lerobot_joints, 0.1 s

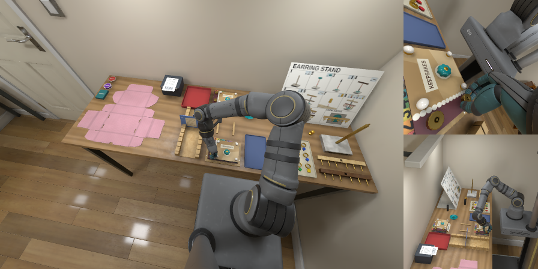R joints 10 55 54 107 -31 79 -144, 294 168 41, 0 0 -100, -90 -44 0, 14, tips 13 26 104, 18 54 105, 3 52 106. Torso joints 552. Base. Head 9 60. Camera 6 170 708, 50 8 -86, 16 -99 0
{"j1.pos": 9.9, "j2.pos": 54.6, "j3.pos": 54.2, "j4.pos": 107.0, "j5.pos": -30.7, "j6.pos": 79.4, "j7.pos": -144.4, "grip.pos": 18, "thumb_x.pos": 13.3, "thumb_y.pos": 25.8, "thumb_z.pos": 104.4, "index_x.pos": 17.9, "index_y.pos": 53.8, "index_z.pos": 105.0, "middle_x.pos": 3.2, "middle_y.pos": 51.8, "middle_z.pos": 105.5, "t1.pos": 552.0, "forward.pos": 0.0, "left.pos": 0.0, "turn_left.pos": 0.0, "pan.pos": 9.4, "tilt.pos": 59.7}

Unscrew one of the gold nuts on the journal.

{"j1.pos": 12.5, "j2.pos": 54.1, "j3.pos": 53.9, "j4.pos": 107.5, "j5.pos": -27.0, "j6.pos": 76.3, "j7.pos": -139.8, "grip.pos": 18, "thumb_x.pos": 13.8, "thumb_y.pos": 25.2, "thumb_z.pos": 104.4, "index_x.pos": 17.4, "index_y.pos": 54.4, "index_z.pos": 104.9, "middle_x.pos": 3.2, "middle_y.pos": 52.4, "middle_z.pos": 105.0, "t1.pos": 552.0, "forward.pos": 0.0, "left.pos": 0.1, "turn_left.pos": 0.0, "pan.pos": 9.4, "tilt.pos": 59.7}
